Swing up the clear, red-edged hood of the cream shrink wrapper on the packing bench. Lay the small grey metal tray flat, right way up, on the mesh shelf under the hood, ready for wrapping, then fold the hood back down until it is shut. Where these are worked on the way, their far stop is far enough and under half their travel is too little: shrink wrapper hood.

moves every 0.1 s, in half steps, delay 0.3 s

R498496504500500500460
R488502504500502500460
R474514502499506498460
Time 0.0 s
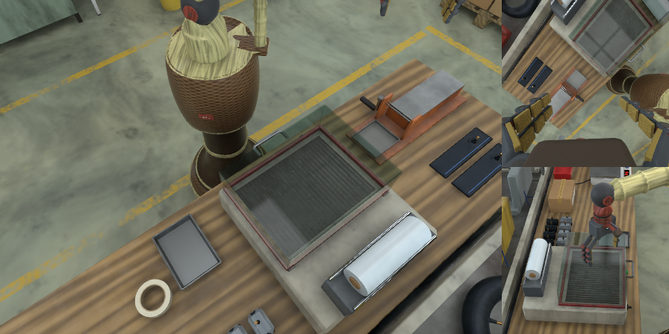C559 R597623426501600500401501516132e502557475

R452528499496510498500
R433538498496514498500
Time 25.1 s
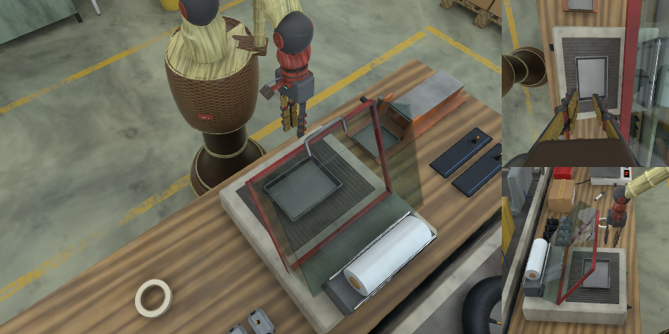C559 R527667386509599488557485420030e471550473

R529410458
R539444443
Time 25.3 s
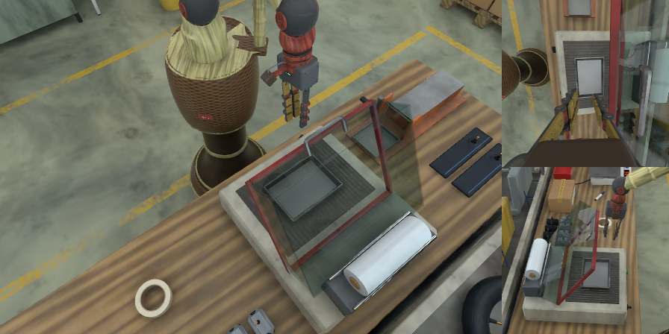C559 R528659385508599488557486419030e470549475

R545476436503500500500
R538498447
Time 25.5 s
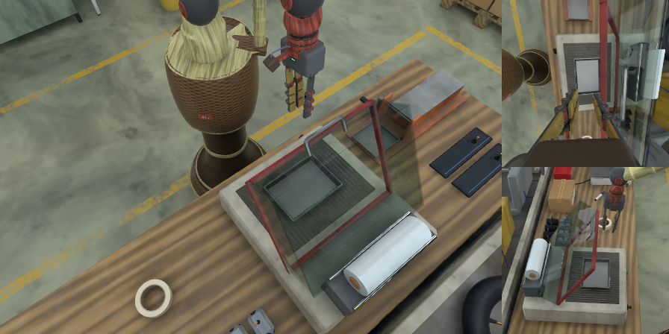C559 R530648382507599489557487419030e471549473

R524502465
R509498486
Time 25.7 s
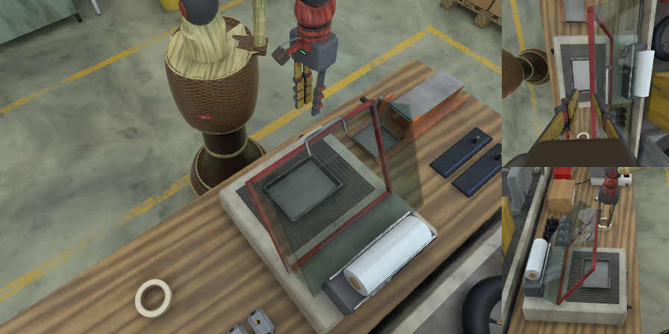C559 R534643376507599490557487419030e476551467

hold
hold
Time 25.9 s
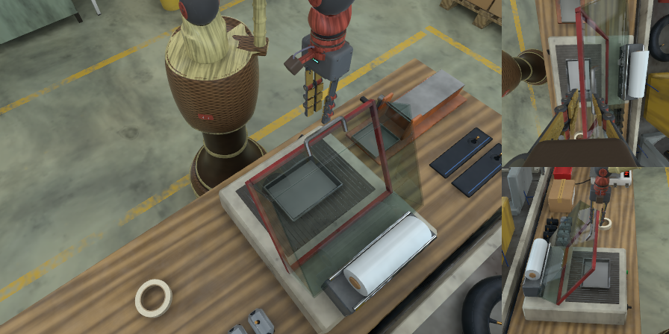C559 R539644369507599491557489419030e478553463

hold
R503514498
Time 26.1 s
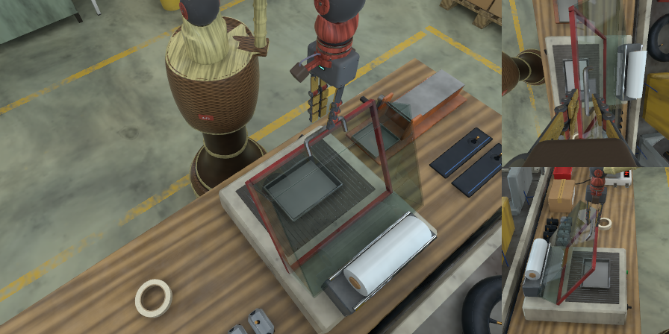C559 R539644369507599491557488419030e478553463

R506528498
R504536499
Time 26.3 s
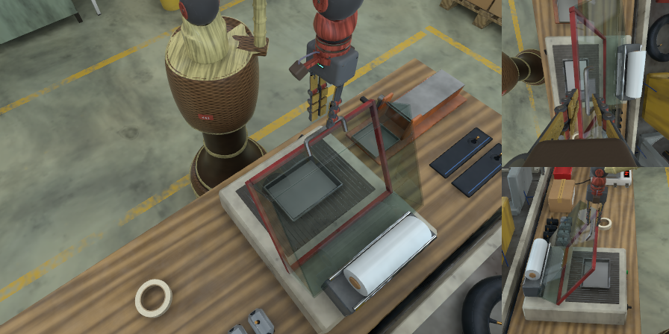C559 R539643369507599490557488419030e478553463

R503534500
R501532502
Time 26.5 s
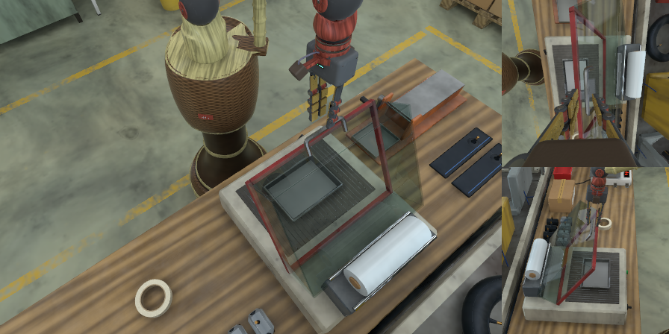C559 R540646369507599490557488419030e479554461

R500526503
R498512501
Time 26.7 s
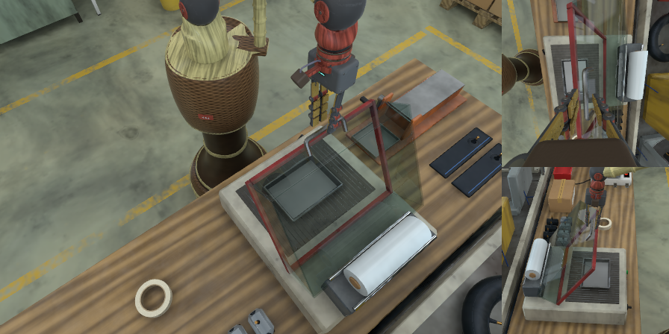C559 R541651368507599490557488419030e480555460

hold
hold
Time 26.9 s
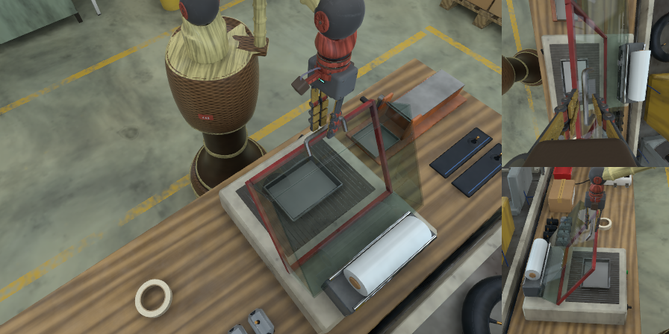C559 R541654368507599490557488419030e481555459

R498496504499500498470
hold
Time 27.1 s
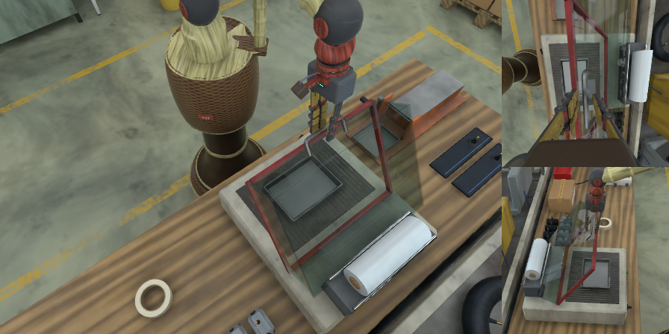C559 R541655368507599490557488419030e481555459

hold
hold
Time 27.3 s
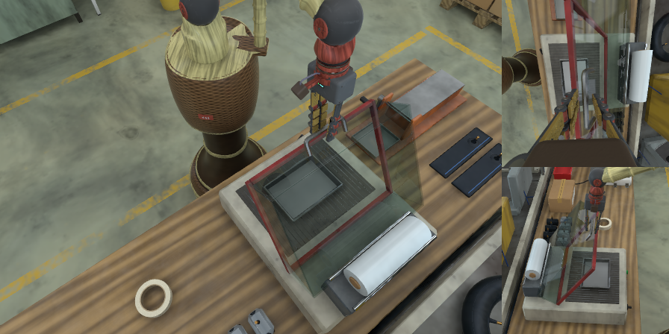C559 R541655368507599490557488419030e481555459

hold
hold
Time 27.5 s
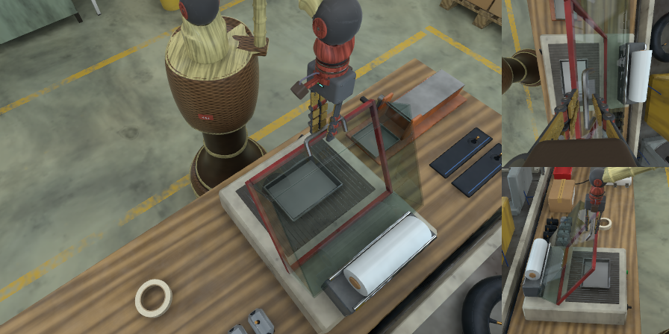C559 R541655368508599490557487419026e481555459

hold
hold
